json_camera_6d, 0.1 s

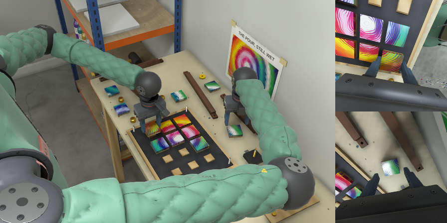R 266 38 1339, 1 72 70, 100 -6 5, 68. L -63 57 1323, 1 72 70, -88 33 -33, 53. Base. Camera 1029, -1 -72 -70
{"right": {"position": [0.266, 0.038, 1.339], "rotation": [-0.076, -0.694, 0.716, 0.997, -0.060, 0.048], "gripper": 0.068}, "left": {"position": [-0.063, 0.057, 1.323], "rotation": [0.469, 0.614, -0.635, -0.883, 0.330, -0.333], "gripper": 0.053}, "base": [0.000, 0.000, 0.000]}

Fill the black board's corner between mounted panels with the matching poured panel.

{"right": {"position": [0.267, 0.039, 1.339], "rotation": [-0.076, -0.694, 0.716, 0.997, -0.059, 0.048], "gripper": 0.068}, "left": {"position": [-0.063, 0.060, 1.327], "rotation": [0.471, 0.614, -0.634, -0.882, 0.333, -0.333], "gripper": 0.043}, "base": [0.000, 0.000, 0.000]}
